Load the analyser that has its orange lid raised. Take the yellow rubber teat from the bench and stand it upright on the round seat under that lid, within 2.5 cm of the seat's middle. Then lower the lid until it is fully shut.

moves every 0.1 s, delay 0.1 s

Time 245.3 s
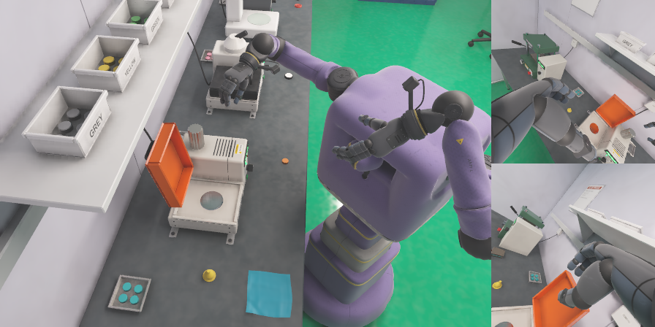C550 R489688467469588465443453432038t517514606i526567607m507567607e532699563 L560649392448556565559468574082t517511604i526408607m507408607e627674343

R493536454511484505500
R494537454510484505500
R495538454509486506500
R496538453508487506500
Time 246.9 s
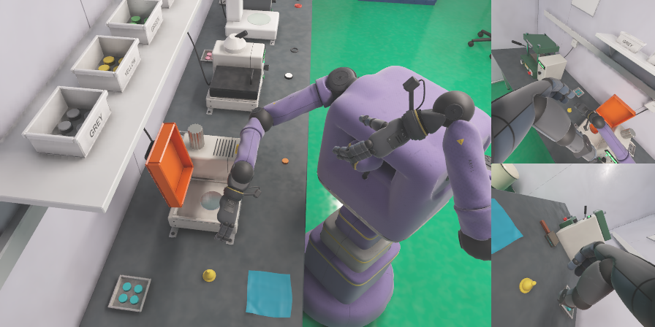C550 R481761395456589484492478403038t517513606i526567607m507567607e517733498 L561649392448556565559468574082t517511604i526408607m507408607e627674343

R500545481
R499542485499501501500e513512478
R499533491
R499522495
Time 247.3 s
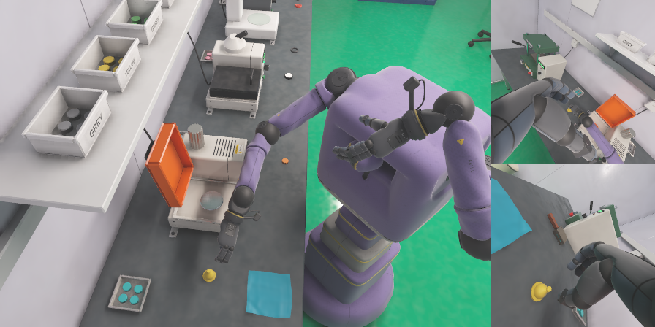C550 R480781386455588484490477403038t517513606i526567607m507567607e523740487 L561649392448556565559468574082t517511604i526408607m507408607e627674343

R500511499
hold
R501498501
hold
hold
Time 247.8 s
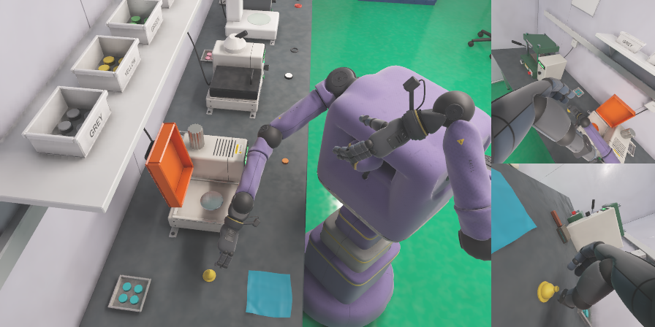C550 R480784385455588484490477403038t517513606i526567607m507567607e524741485 L561649392448556565559468574082t517511604i526408607m507408607e627674343

hold
R502497501
R502496501
hold
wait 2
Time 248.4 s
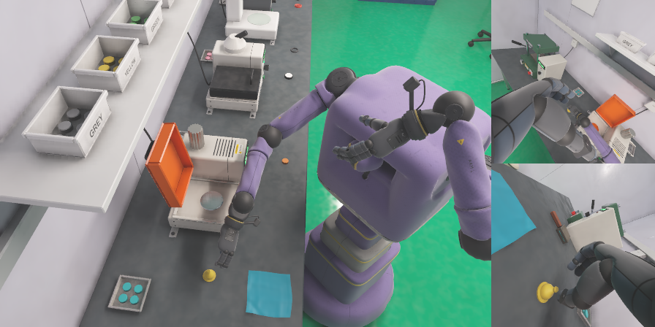C550 R480784385455588484490477403038t517513606i526567607m507567607e524741486 L561649392448556565559468574082t517511604i526408607m507408607e627674343

R501500501 L501500501e496504501
R501506501e506516496 L501506501e490513502
R501514501e510530495 L500513501e486522502
R502517501e509534495 L500516500e486524502
R500510501e507526496 L501511501e488518503
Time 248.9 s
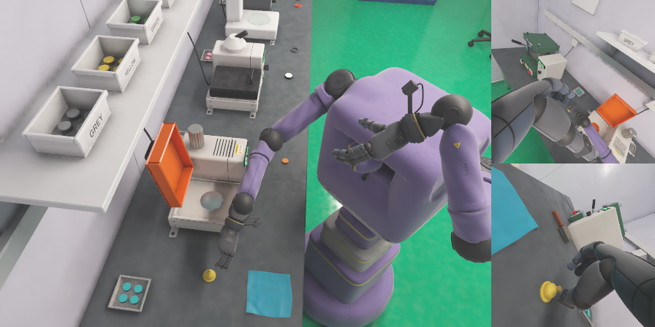C550 R480787386455588484490477403038t517513606i526567607m507567607e527748485 L561652392448556565559468574082t517511604i526408607m507408607e624679343

Re507514495 L503503503e491509503
R501497501
hold
L501500500
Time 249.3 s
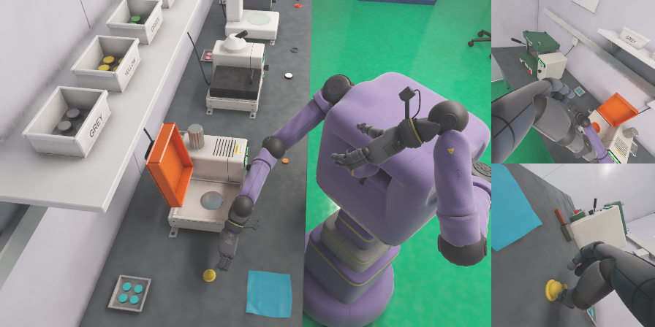C550 R480790386455588484490477403038t517513606i526567607m507567607e529755484 L561655392448556565559468574082t517511604i526408607m507408607e621684344

hold
R498500499500502500500
R491503495500504500500
R483509492500506500500
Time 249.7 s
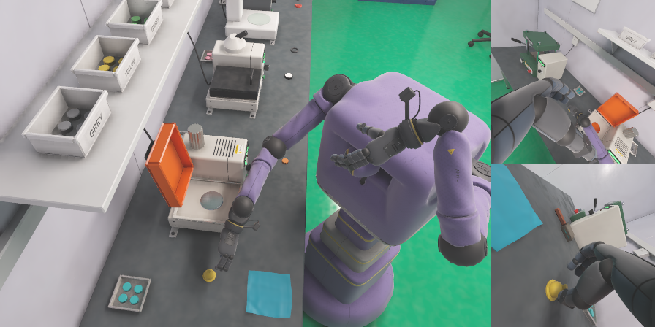C550 R480790385454588484489477403038t517513606i526567607m507567607e529755484 L561655392448556565559468574082t517511604i526408607m507408607e621684344

R478516491500506501500
R479520492500505501500
R485519495
R492514498
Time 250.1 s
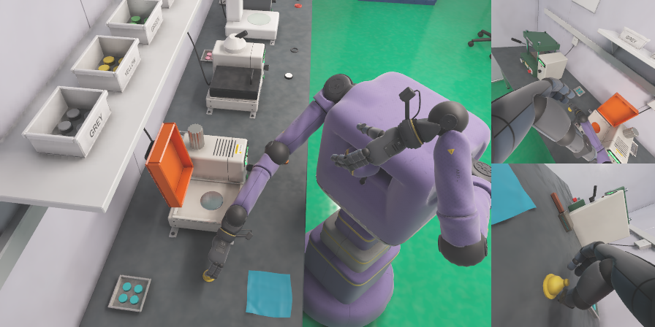C550 R471797381453588488482477404038t517513606i526567607m507567607e531751472 L561655392448556565559468574082t517511604i526408607m507408607e621684344

R497506501500501500500
hold
hold
hold
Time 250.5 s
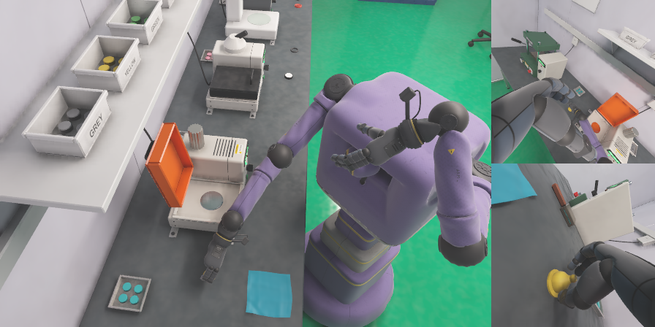C550 R468801381453588489481477405038t517513606i526567607m507567607e533747467 L561655392448556565559468574082t517511604i526408607m507408607e621684344

hold
hold
R503498503
hold
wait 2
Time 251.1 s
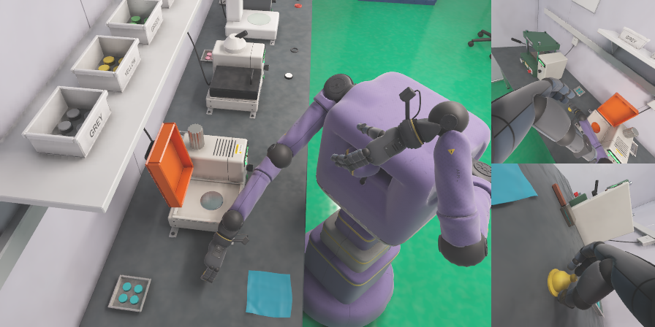C550 R468801381453588489481477405038t517513606i526567607m507567607e533748467 L561655392448556565559468574082t517511604i526408607m507408607e621684344

Rt500507500i500495500m500495500
hold
Ri500495500m500495500
Rt500505500i500495500m500495500
Rt500505500i500495500m500495500
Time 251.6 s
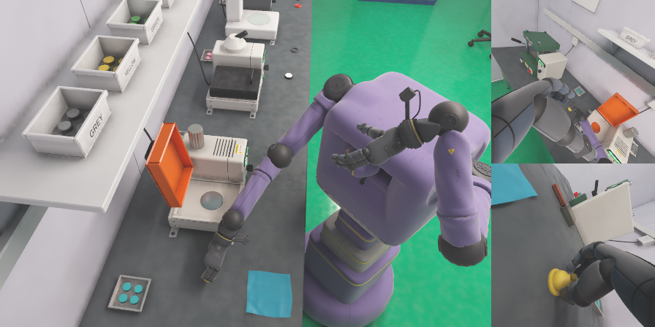C550 R468801381453588489481477405028t517519606i526562607m507562607e533748467 L561655392448556565559468574082t517511604i526408607m507408607e621684344

Ri500497500m500495500
Rt500500499i500501500m500494500
hold
Rm500494499
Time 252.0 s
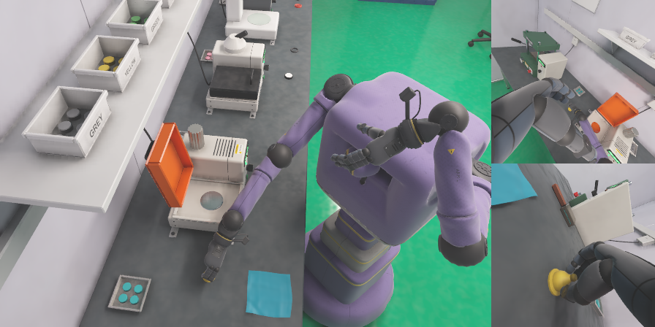C550 R468801381453588489481477405023t517520606i526559607m507559607e533748467 L561655392448556565559468574082t517511604i526408607m507408607e621684344

hold
hold
Rt500501500
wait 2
Rt500504499i500497499m500498499
Rt501507499i500494498m500497499
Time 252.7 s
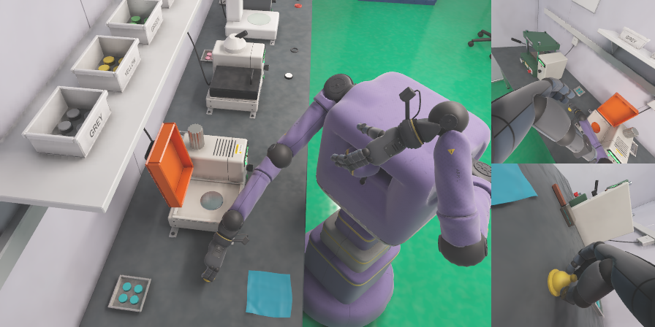C550 R468801381453588489481477405023t517519605i526558607m507558607e533748467 L561655392448556565559468574082t517511604i526408607m507408607e621684344

Rt501511498i500492498m500496499
Rt501510498i500493498
Rt501510498i500493498m500496499
Rt502507499i500495499
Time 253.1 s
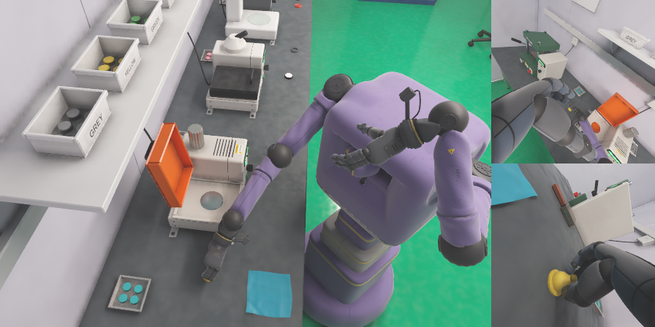C550 R468801381453588489481477405019t516522605i526556606m507556606e533748467 L561655392448556565559468574082t517511604i526408607m507408607e621684344

Rt502504500i500497500m500499500
hold
R502494502i500498499
R502484502500502500500t502504499
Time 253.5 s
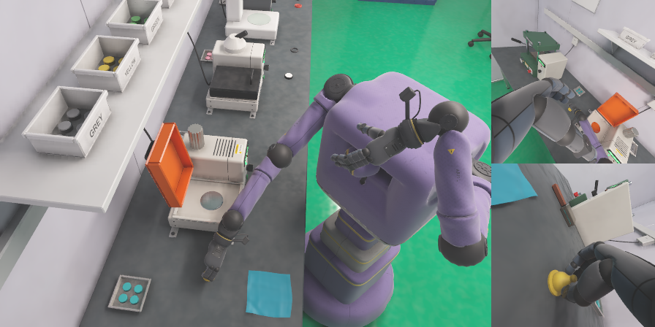C550 R468801381453588489481477405019t516521606i526556607m507556607e533748467 L561655392448556565559468574082t517511604i526408607m507408607e621684344

R502471503500505500500
R502459504500508500500
R501452508500511500500
R501450515500513500500
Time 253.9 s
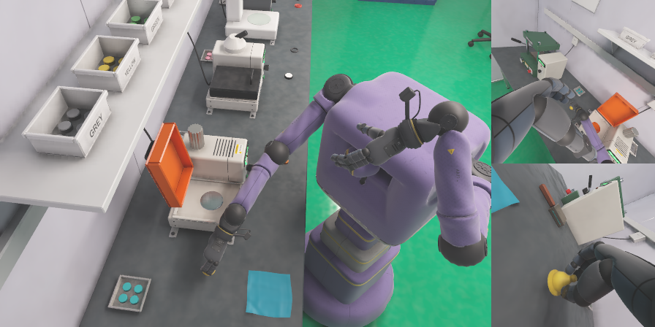C550 R469788382452588493472477407019t516521605i526556606m507556606e531750472 L561655392448556565559468574082t517511604i526408607m507408607e621684344

R501453524500515499500i500497499
R500461535500517499500t502505499m500498499
R500471545500519500500t502506499i500496499
R500484553500518500500t502507498i500495498m500497499
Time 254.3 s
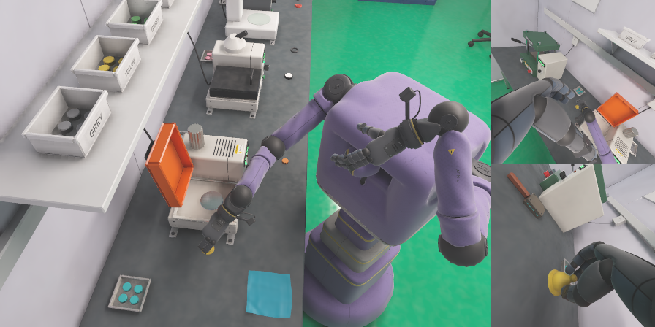C550 R469770395453588504451477416019t517521605i526556606m507556606e528751480 L561655392448556565559468574082t517511604i526408607m507408607e621684344

R500493556501517499500t502509498e497511534
R500499557501517499500i500494498e498510535
R500501556500517499500m500497499
R500504555500516499500t502510498i500493498m500496499
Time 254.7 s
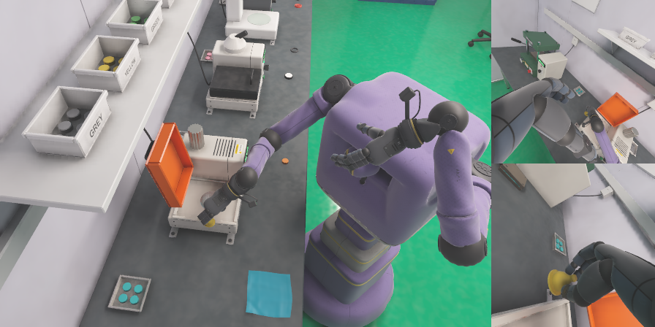C550 R469768419456588515431477432018t517522605i526556606m507556606e527756495 L561655392448556565559468574082t517511604i526408607m507408607e621684344

R500506553501516499500
R500507550501515499500
R500507543501513500500
R501506532501509500500t502507499i500496499m500498500
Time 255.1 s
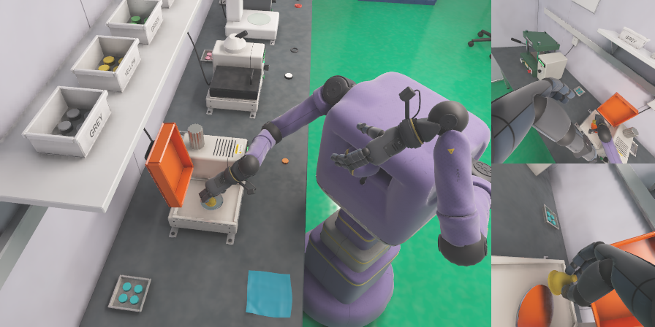C550 R469770441461589524417478449017t516523605i526555606m507555606e529760509 L561655392448556565559468574082t517511604i526408607m507408607e621684344

R501504520500506500500t502504500i500498500m500499500
R501501510
R501500503t502504499
hold
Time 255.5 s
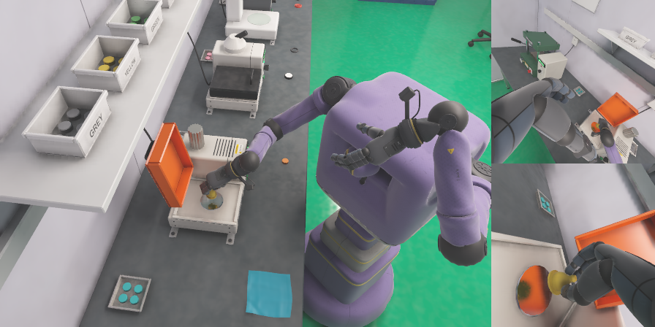C550 R469772448463589527413478456018t517522606i526556607m507556607e531762515 L561655392448556565559468574082t517511604i526408607m507408607e621684344

hold
hold
hold
R501499499
R500499498
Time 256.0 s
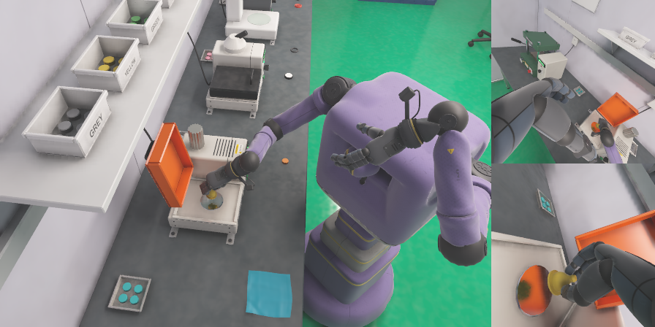C550 R469773448463589527413478455018t517522605i526556607m507556607e531762515 L561655392448556565559468574082t517511604i526408607m507408607e621684344

hold
hold
hold
R502506502
R503514504
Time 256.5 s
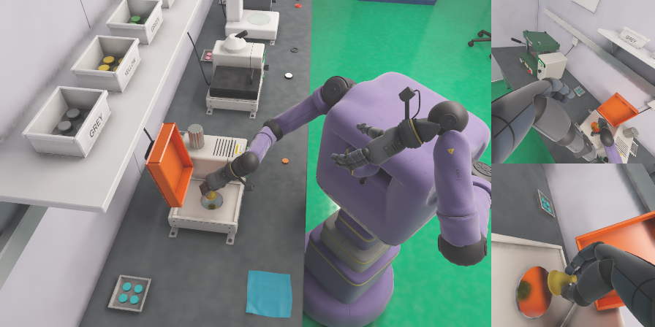C550 R468773448463589527413478455018t517522605i526556607m507556607e531762515 L561655392448556565559468574082t517511604i526408607m507408607e621684344

R503517504
R503515503
R502512501
R502509501
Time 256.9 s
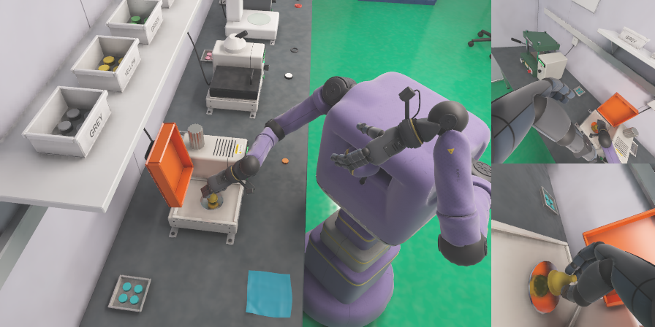C550 R469779449463589527413478455018t517522605i526556607m507556607e533764516 L561655392448556565559468574082t517511604i526408607m507408607e621684344

R501504501
hold
R501499500
hold
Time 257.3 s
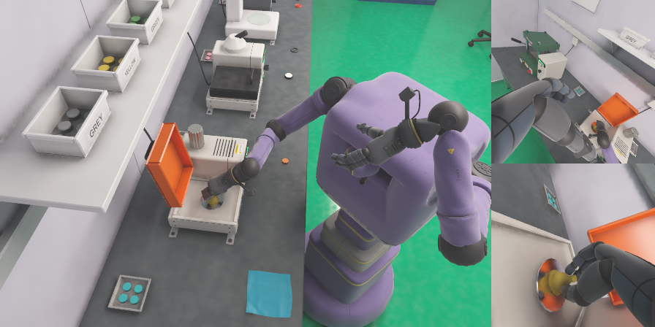C550 R469782449463589527413478455018t517522605i526556607m507556607e534764517 L561655392448556565559468574082t517511604i526408607m507408607e621684344

Rt501504499i500498499
R501498500t500501500i500499500m500499500
R501497500t500499500i500501500m500501500
Rt500497500i500504500m500504500
R501495500t500495500i500506500m500506500
R502486500t501484500i500518500m500517500e494495498
R503476498t500475500i500527500m500523501e491492496
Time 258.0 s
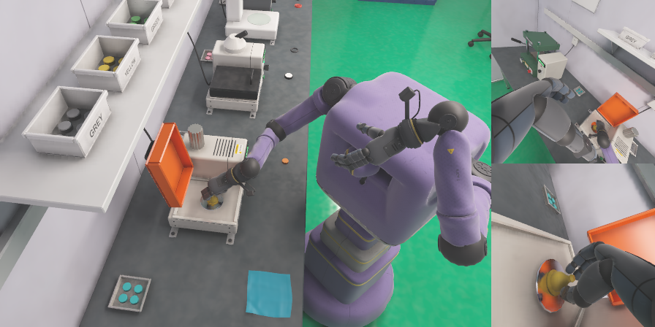C550 R469782449463589527413478455025t516519606i526559607m507559607e534764517 L561655392448556565559468574082t517511604i526408607m507408607e621684344

R504465497499501500500t501475499i500529500m500528500
R504456497t500482498i500520499m500520499
R501450498496502500500
R498446499494503500500
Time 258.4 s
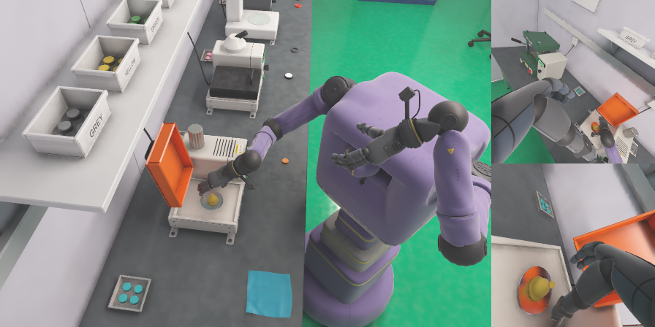C550 R470765448464589526413477457083t517491605i526590607m507590607e528759513 L561655392448556565559468574082t517511604i526408607m507408607e621684344

R496443501492504500500
R495442501491505500500
R494442501491505500500
R494442501492504500500e483473482
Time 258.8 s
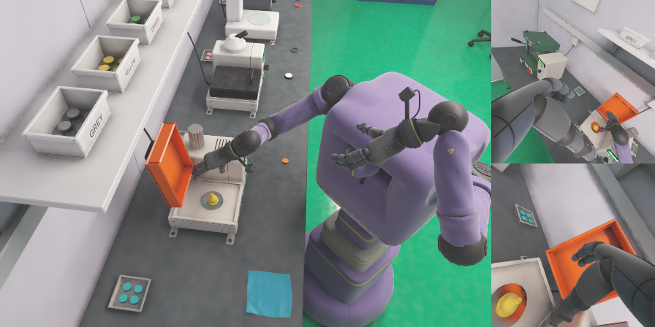C550 R469745448465592518411473464083t517489604i526592607m507592607e523754508 L561655392448556565559468574082t517511604i526408607m507408607e621684344

R492443502491505500500e483470483
R488444503491505500500
R479451505491504500500
R469459508491505500500
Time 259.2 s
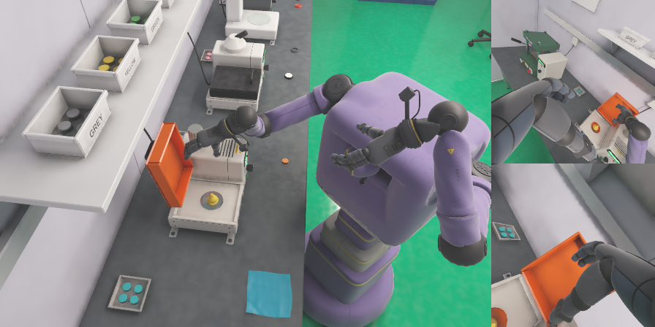C550 R463718448466594507408469475083t517489604i526592607m507592607e515738499 L561655392448556565559468574082t517511604i526408607m507408607e621684344

R460473511492504500500
R455485512493503501500
R455496513494503501500
R459502512496503501500
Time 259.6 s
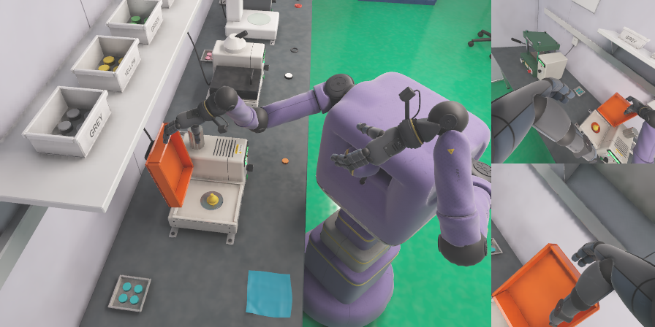C550 R448709452467594499407467483083t517489604i526592607m507592607e513732498 L561655392448556565559468574082t517511604i526408607m507408607e621684344

R469504509497502501500
R480502506
R491501503
R498499501
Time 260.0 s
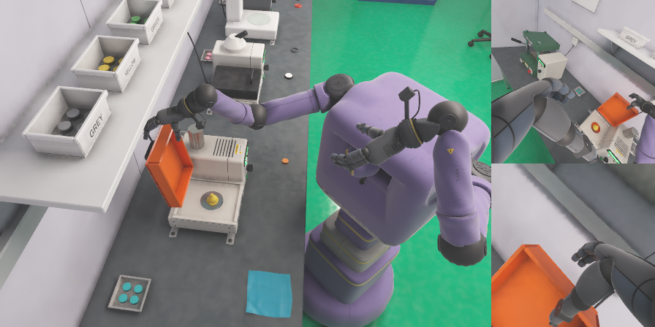C550 R434710455467594496407466487083t517489604i526592607m507592607e512728498 L561655392448556565559468574082t517511604i526408607m507408607e621684344

hold
hold
R503510502
R505522503
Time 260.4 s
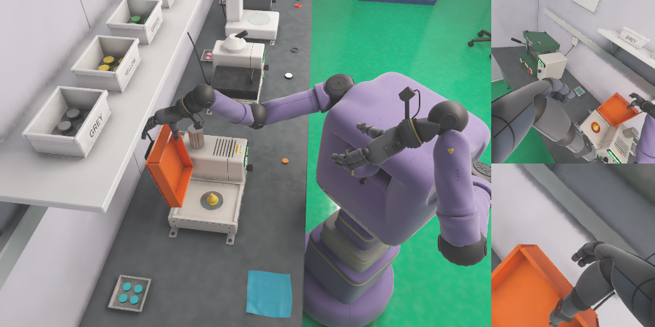C550 R433712456466594496407466487083t517489604i526592607m507592607e512729499 L561655392448556565559468574082t517511604i526408607m507408607e621684344

R508530503
R511529503499499501500
R518518501
R526505498
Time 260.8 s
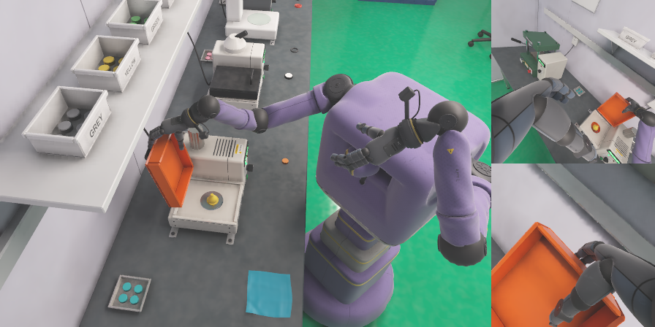C550 R437723457465594494407465487083t517489604i526594606m507594606e515739503 L560655392448556565559468574082t517511604i526408607m507408607e621684344

R534500495500500501500
R539500494500500502500i500497501
R544502494500500502500
R547505494500500502500e509516506
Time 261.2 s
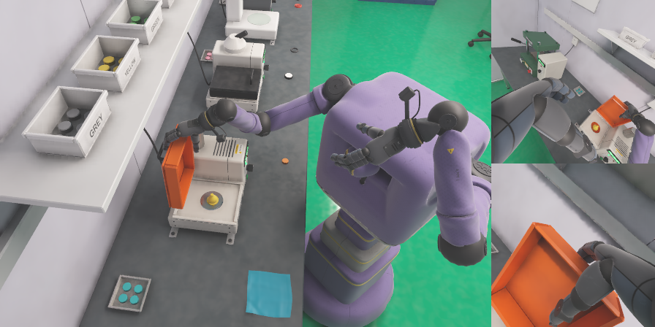C550 R450723455463593494408462487083t517489604i526593606m507593606e518744505 L561655392448556565559468574082t517511604i526408607m507408607e621684344

R548509494501499502500i500497501
R548513494500499503500
R547517494500500503500
R545521494500500502500
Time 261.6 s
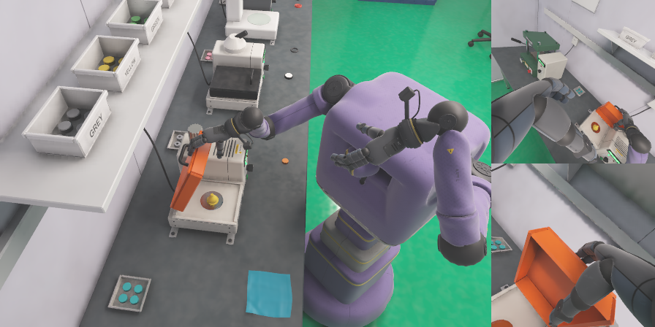C550 R472730452458591494410458487083t517489604i526592607m507592607e524755508 L561655392448556565559468574082t517511604i526408607m507408607e621684344

R543526494500500502500
R540530494500500503500
R536534496i500497500
R533536496
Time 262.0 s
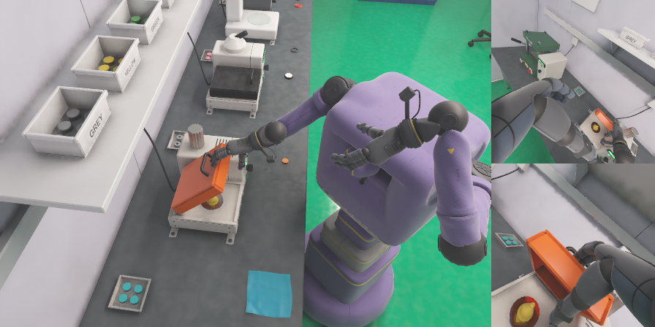C550 R487741450455589494412455488083t517489604i526592607m507592607e531763511 L561655392448556565559468574082t517511604i526408607m507408607e621684344

R529538497500500500500e524518515
R525539497e524515517
R519537498e522513516
R515533499e518510513
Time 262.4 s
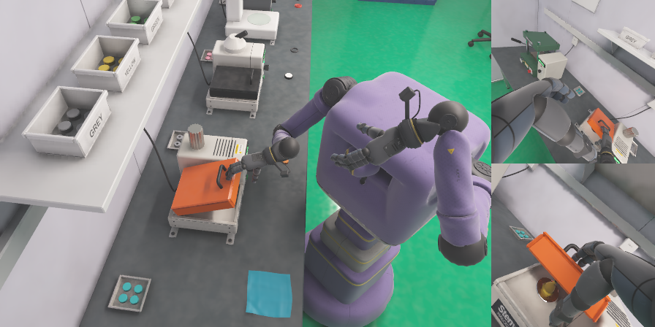C550 R499760448455589494412454488083t517489604i526591606m507591606e544772519 L561655392448556565559468574082t517511604i526408607m507408607e621684344

R510527500
R507523500
R505519500i500500501
R504515500i500501500
